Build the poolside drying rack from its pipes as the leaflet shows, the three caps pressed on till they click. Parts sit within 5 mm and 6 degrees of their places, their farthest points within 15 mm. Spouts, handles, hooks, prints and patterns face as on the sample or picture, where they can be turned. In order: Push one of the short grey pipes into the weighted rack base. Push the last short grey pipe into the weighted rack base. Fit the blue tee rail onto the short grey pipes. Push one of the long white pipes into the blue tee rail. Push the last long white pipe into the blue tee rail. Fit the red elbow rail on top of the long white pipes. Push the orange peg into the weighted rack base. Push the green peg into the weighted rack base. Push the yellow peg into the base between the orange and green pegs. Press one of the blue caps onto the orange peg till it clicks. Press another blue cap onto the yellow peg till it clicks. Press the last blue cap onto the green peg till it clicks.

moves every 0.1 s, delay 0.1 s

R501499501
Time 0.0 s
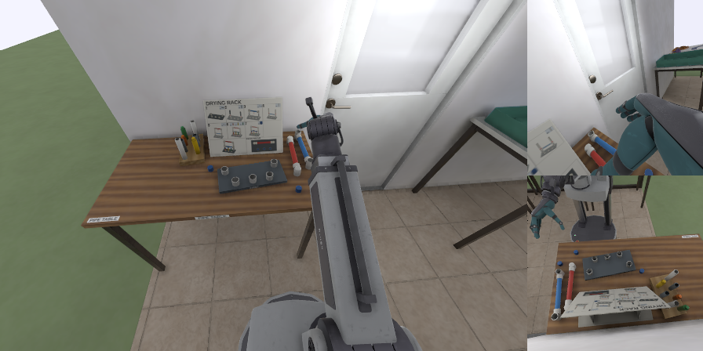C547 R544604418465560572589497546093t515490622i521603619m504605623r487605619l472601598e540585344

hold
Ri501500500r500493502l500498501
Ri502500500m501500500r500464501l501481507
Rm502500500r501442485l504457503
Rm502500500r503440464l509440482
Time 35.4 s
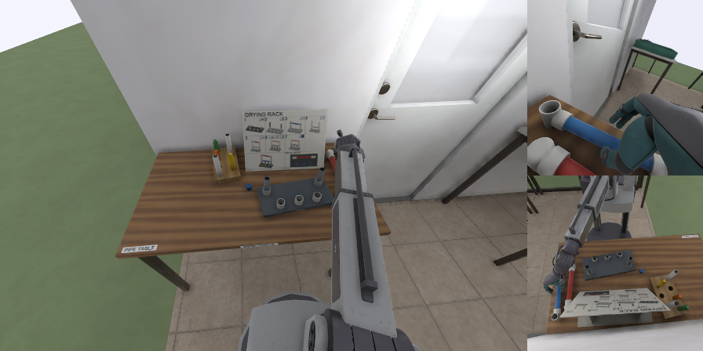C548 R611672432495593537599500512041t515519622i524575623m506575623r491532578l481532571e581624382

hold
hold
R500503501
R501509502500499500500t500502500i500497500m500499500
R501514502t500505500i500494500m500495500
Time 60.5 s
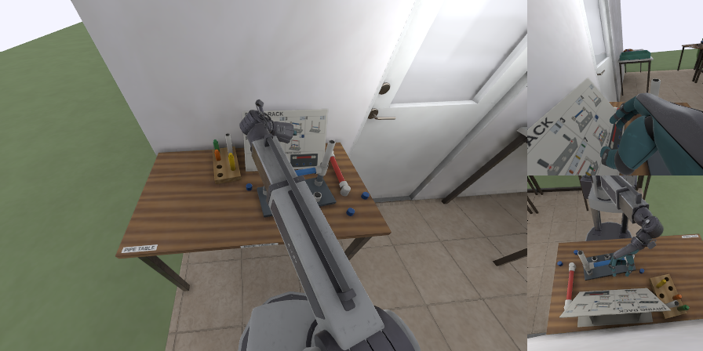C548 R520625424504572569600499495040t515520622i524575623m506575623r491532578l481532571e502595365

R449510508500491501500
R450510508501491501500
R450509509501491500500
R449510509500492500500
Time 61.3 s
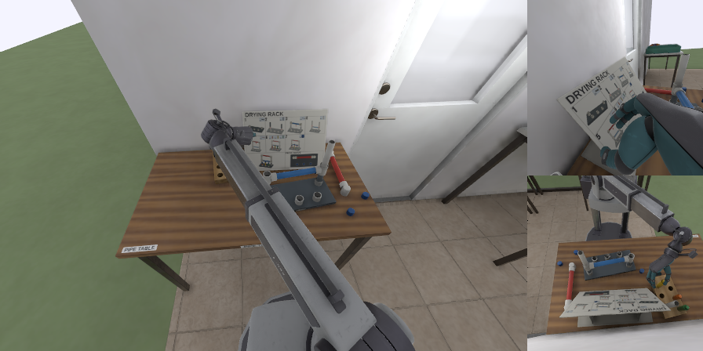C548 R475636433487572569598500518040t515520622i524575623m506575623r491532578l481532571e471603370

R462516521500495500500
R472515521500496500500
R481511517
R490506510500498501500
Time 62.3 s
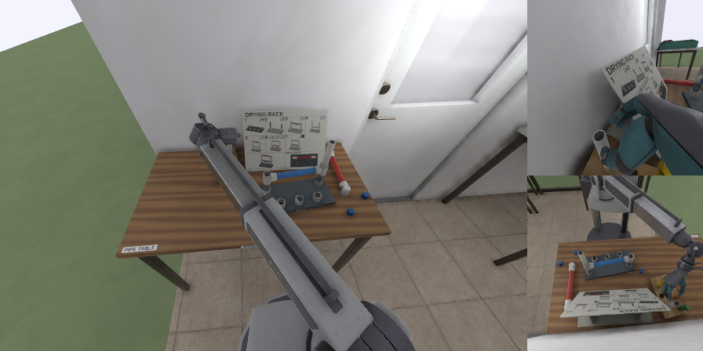C548 R458645445482571568597500526040t515520622i524575623m506575623r491532578l481532571e456611381

R498504512501500500500t500501500m500499500
R497510515t500505500i500497500m500495500
R497514514
R498514509t500504500i500497500m500495500
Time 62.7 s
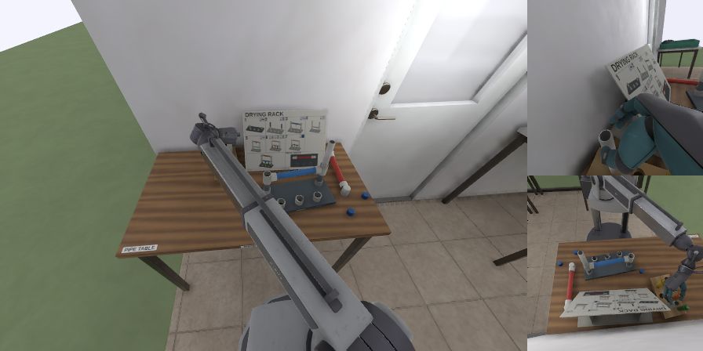C548 R456647449482571568597500526038t515521622i524574623m506574623r491532578l481532571e455614385

R500511503t500504500i500497500m500495500
R501505499i500497500m500495500
Rt500504500i500497500m500495500
Rt500504500i500497500m500495500
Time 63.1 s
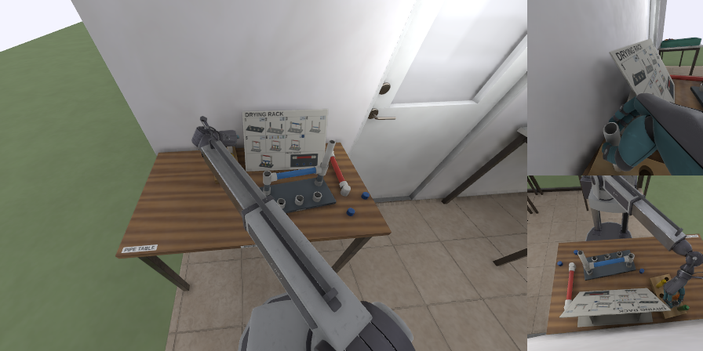C548 R456653452482571568597500526027t515526622i524570623m506567623r491532578l481532571e454619387

Rt500499500i500497500m500501500
Rm500501500
Ri500497501
Ri500497500
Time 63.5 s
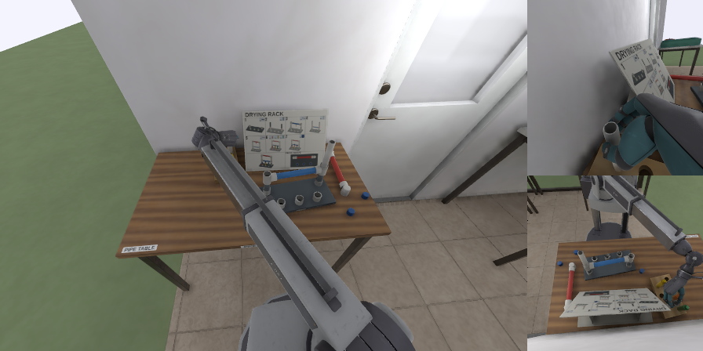C548 R456653452482571568597500526025t515526622i524567623m506567623r491532578l481532571e454619387

Ri500495500
Ri500494499
hold
Rt500507499i499499500m500496499r500499499
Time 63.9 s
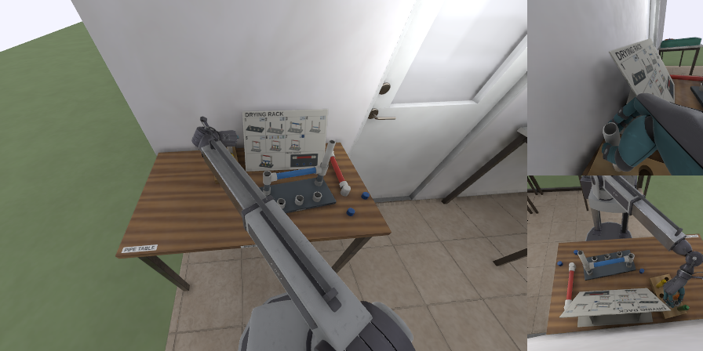C548 R456653452482571568597500526024t515525622i524562623m506567623r491532578l481532571e454619387

Rt501515496i499498499m500493497r500499496l502499496
R501496499t502519494i499494499m499491497
R501489499i499492498r500499496l502500496
R501480498i499491498r500499496l502500496
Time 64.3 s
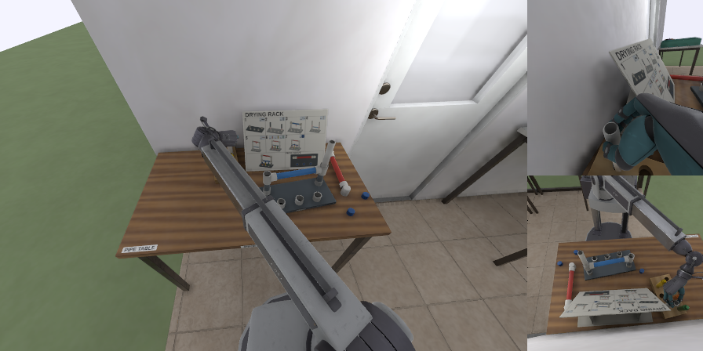C548 R456653452482571568597500526021t515528622i524563623m506564622r491531575l482531568e454618387

R503471494m500492497r500499496l502500496
R506465487500501500500r500499496l501499496
R513463476501503500500r500499496l501499496
R520465467501504500500
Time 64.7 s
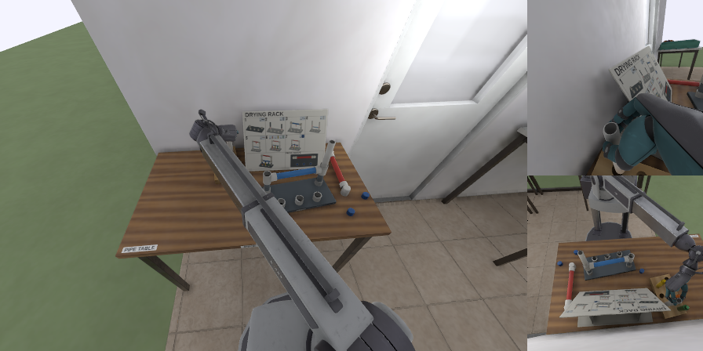C548 R457642449482571568597500525020t515528622i524562623m506564622r492530572l483531562e455609385

R527467462500506500500r500499496l500500497
R531470460500507500500
R533475461500508500500r500500496l500501498
R535478461500508500500
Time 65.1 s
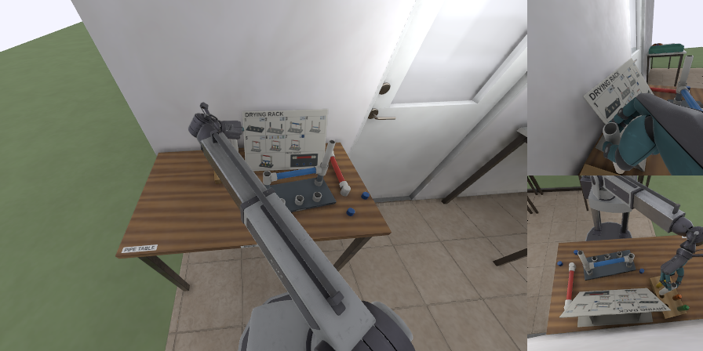C548 R468629434487570570598500518020t515528622i524562623m506564622r492528568l483530558e462598372

R536481460500508499500r500500497
R535482458500509499500
R533485456500509500500
R532486455500508500500
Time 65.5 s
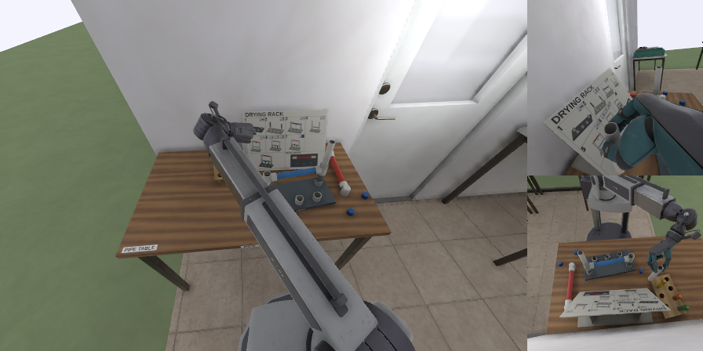C548 R483621417496570571600500506020t515528622i524562623m506564622r492528565l483531557e472592357

R533487453499507500500
R532489453499507500500
R529493457500506500500
R526496463500504499500
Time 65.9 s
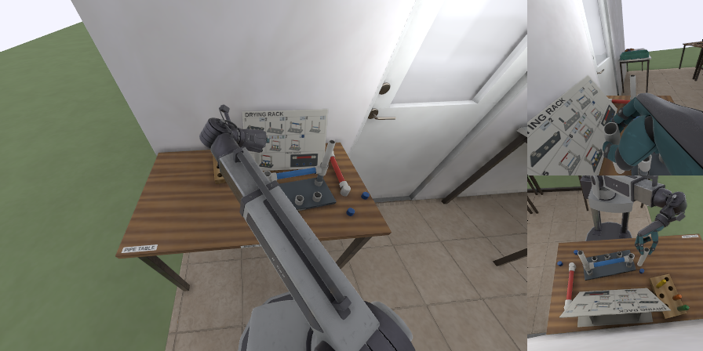C548 R496616398503570571600501496020t515528622i524562623m506564622r492528565l483531557e482588341

R520499472500503499500
R513500482
R507500490
R503499496499501500500
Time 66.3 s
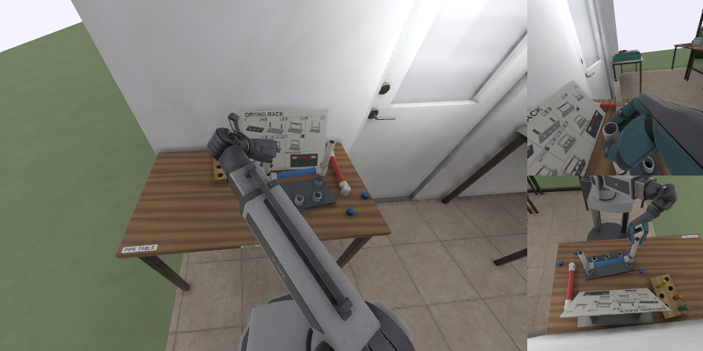C548 R505616386506570571600500492020t515528622i524562623m506564622r492528565l483531557e488589331

hold
R501498499
hold
hold
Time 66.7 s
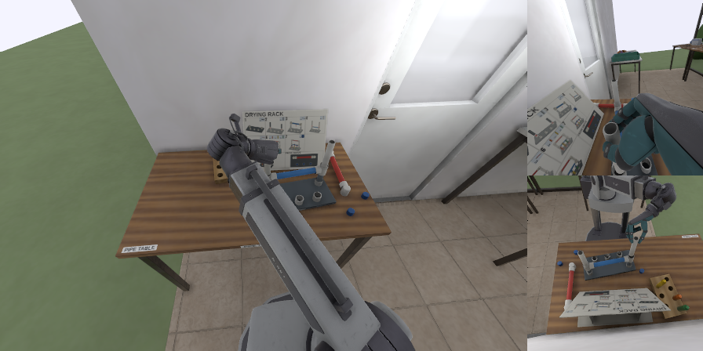C548 R505616385507571570600500491020t515528622i524562623m506564622r492528565l483531557e489589331

hold
R502500501500500501500
R503503503500500502500
R503504502
R501504500
R500504499
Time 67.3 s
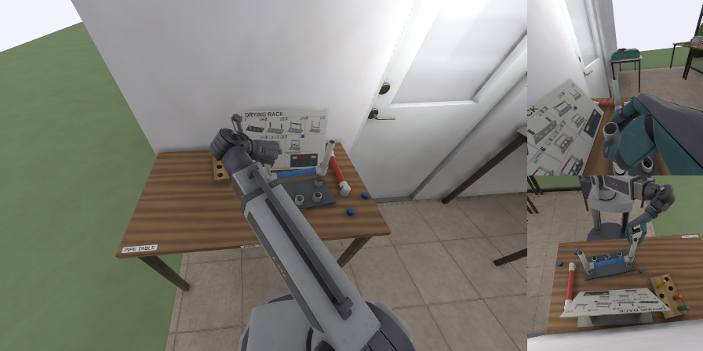C548 R506617386505571570600502491020t515528622i524562623m506564622r492528565l483531557e490590331

R501504499
hold
hold
hold
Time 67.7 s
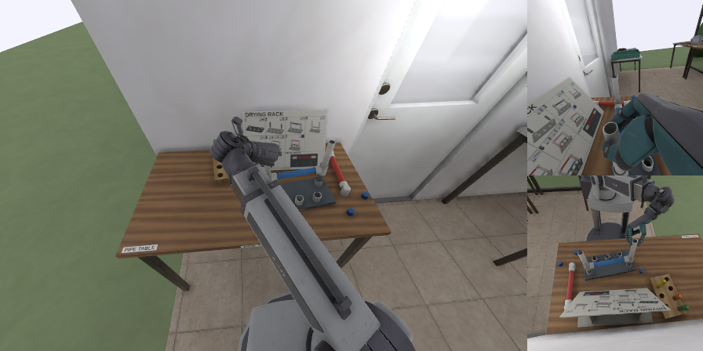C548 R506619387505571570600502491021t516527622i524562623m506564622r492528565l483531557e490591331

Rt500508498i499496499m500497499
Rt500499500i500499500m500499500r500500499
Ri500501500m500501500r500500499
Ri500501500r499500500
R500499499t500500499i500501500m500501500r499500500
Rt500499500i500501500m500502500r500500499
Rt500496500i500505500m500504500r501500500
Ri500504499
Rt500499500i500505500m500503500r500500503l500499504
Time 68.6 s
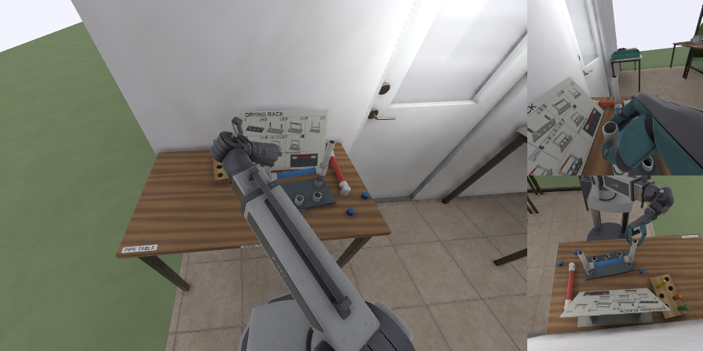C548 R506620387505571570600502491027t516525622i524565623m506567623r492528565l483531557e490592332

Rm500502500r499501505l499500505
R500493501t499499500i499505500m500504500r499501505l499500506
R499485504t499496500i499505500m500505500l500500507
R498480511r500501503
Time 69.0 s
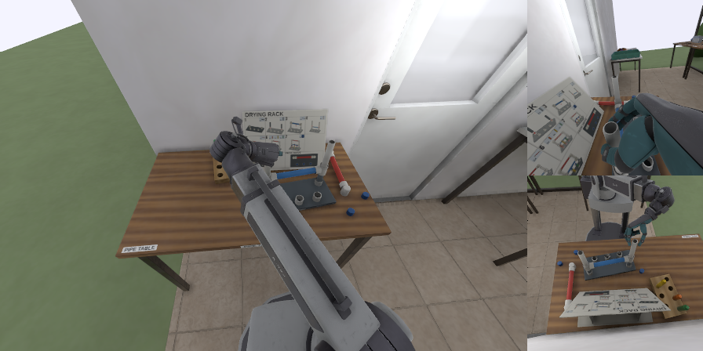C548 R506619387505571570600502491033t516523622i524571623m507571623r492529570l482531561e489591332

R497478519m500503500r500501503l500501505
R496482525500500499500i500501500r500501503
R495491527r500501503
R496500522501500499500r500501503l500501502
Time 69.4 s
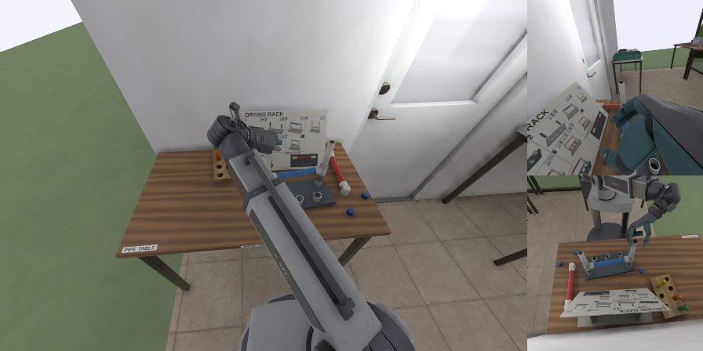C548 R504611395506571570600501491041t515519622i523575623m507576623r492530575l482531567e487584340

R498506511l500501502
R500509502l500501502
R501511499
R501515500l499501503
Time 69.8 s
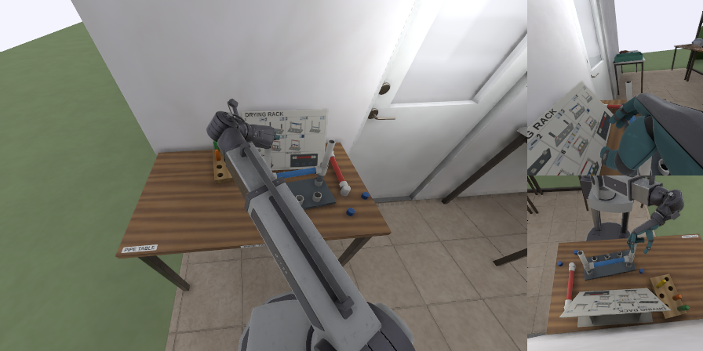C548 R503613401507571570600500491041t515519622i524575623m507576623r492531578l483532569e485586346

R501517501l499501503
R500518501l497501504
R500517501l496501504
R501514500
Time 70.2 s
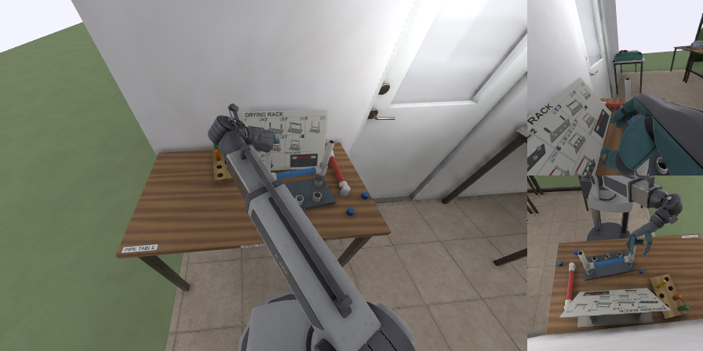C548 R503618401507573568600499491041t515519622i524575623m507576623r492532579l486532568e485589347

R501511500r500499498l495501505
Rl494501505
Rr500500497l494501505
Rl494502505
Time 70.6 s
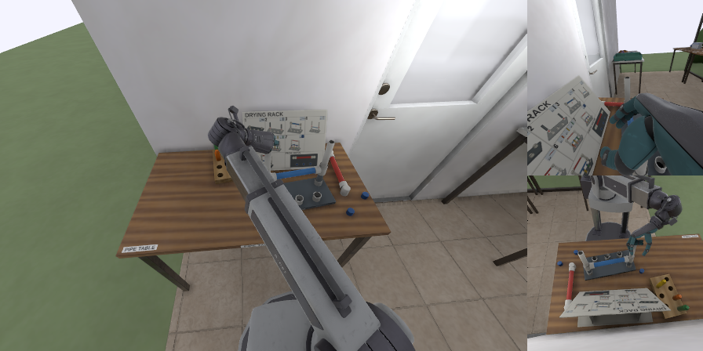C548 R502619401508574567600498491041t515519622i524575623m507576623r491531580l484531569e484590347

R501504502l495502505
R501493502r501499497l495503505
R505488501r501499497l497502505
R514489499504499502500r501499499l500501501
